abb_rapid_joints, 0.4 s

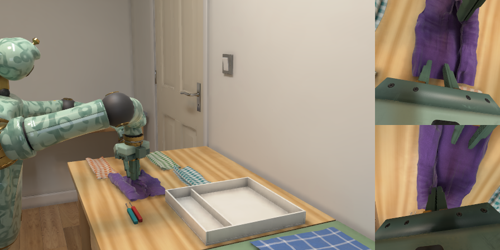R joints 123 11 -112 88 -96 83 -69, 541 -10 50, 0 4 -100, 89 45 1, 2. L joints 101 42 -94 95 -92 68 -63, 569 109 17, 0 -53 -85, -100 -1 0, 29. Torso joints 168. Base. Camera 189 -1307 521, 39 90 -21, 92 -40 -1
T_ROB_R: MoveAbsJ [123.2,10.6,-112.2,88.4,-95.9,82.9,-69.1], vmax, fine, tool0;
T_ROB_R: g_MoveTo 1.6;
T_ROB_L: MoveAbsJ [100.8,42.3,-93.5,95.0,-92.1,68.0,-62.8], vmax, fine, tool0;
T_ROB_L: g_MoveTo 28.6;
Set_torso [167.6];
Set_base [0.0,0.0,0.0];

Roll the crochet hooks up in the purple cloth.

T_ROB_R: MoveAbsJ [125.9,11.7,-110.7,92.3,-95.3,84.8,-59.7], vmax, fine, tool0;
T_ROB_R: g_MoveTo 3.7;
